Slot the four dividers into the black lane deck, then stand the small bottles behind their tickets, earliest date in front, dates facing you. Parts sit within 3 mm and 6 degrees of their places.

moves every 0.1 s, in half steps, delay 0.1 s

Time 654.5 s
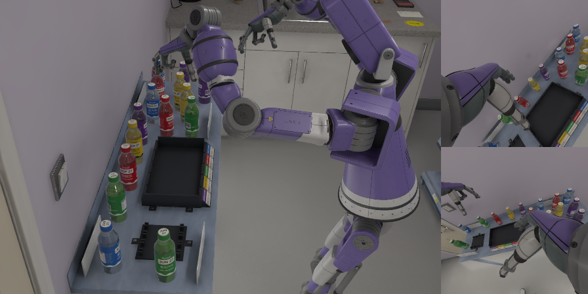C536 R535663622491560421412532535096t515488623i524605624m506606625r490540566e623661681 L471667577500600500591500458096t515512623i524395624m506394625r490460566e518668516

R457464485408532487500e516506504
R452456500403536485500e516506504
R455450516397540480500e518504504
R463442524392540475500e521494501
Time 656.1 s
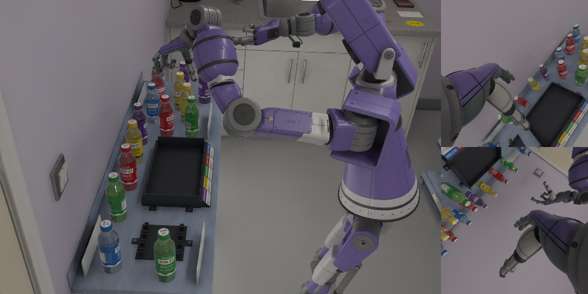C536 R525668655424519562439509422096t515488623i524605624m506606625r490540566e641652680 L471667577500600500591500458096t515512623i524395624m506394625r490460566e518667516

R537592538410550466500e504506501
R536578526417550468500e502504501
R537572515423548469500e501504502
R536560505433544474500e502500499
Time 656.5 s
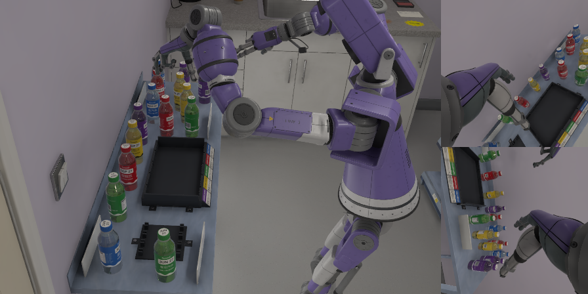C536 R534687662455570556415487448096t515488623i524605624m506606625r490540566e643653680 L471667577500600500591500458096t515512623i524395624m506394625r490460566e518667516

R535550499438542477500e502502499
R532538496447538479500
R527534493455532479500
R523526492462528483500
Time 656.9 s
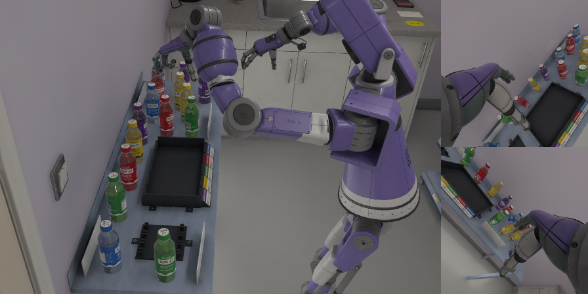C536 R543701661486596523401489488096t515488623i524605624m506606625r490540566e644654680 L471667577500600500591500458096t515512623i524395624m506394625r490460566e518668516

R520520490469524485500
R516514491476518488500
R511508495483512492500
R505504497491508496500
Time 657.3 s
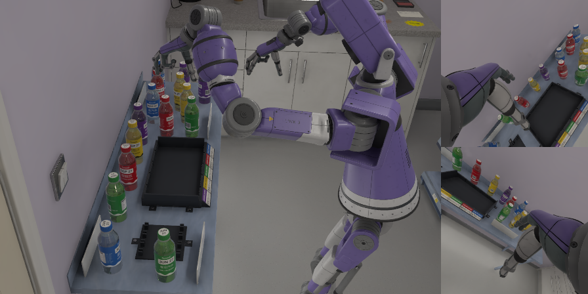C536 R548705659499600502400499506096t515488623i524605624m506606625r490540566e644655680 L471667577500600500591500458096t515512623i524395624m506394625r490460566e518668516

hold
hold
hold
L502506493t500495501i500508501m500505500
L504514484500498500500t500490501i500514501m500511500
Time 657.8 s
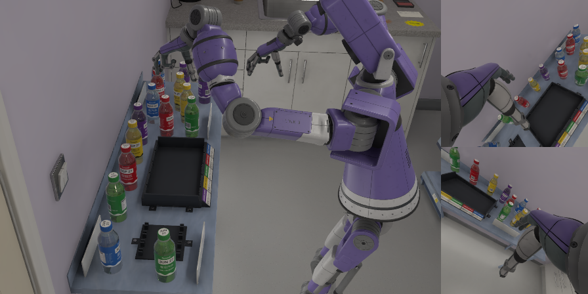C536 R548705658500600500400500508096t515488623i524605624m506606625r490540566e644655680 L471667577500600500591500458096t515512623i524395624m506394625r490460566e518667516

L506526469500496500500t500489501i500514501m500512500
L511538456500494500500t500487500i500511500m500512500
R500500500 L514552443500494500500t500488500i500511500m500512500
L515562434501492502500t500487500i500511500m500512500
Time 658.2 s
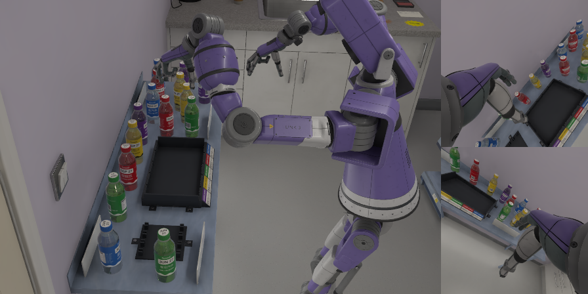C536 R548705658500600500400500508096t515488623i524605624m506606625r490540566e644655680 L473672571499600500592500461077t515500624i524410626m506406625r490460566e518673509

L517568425502492501500t500486500i500511500m500512500
L519570425502492499500t500488500i500512500m500512500
L519574423500492500500t500490500i500512500m500512500
L517572423500492500500t500491500i500513500m500512500
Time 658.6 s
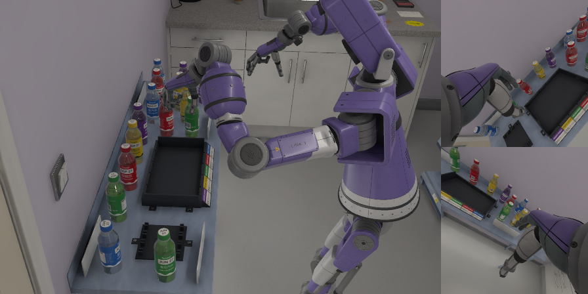C536 R548705658500600500400500508096t515488623i524605624m506606625r490540566e644656680 L477687555498600501594502466047t515484624i524424626m506421625r490460566e523684490

L517572423500490500500t500491500i500506500m500512500
L519574423500490500500t500491500i500505500m500505500
L519572423500492500500t500497500m500504500
L519572423501492502500t500496500
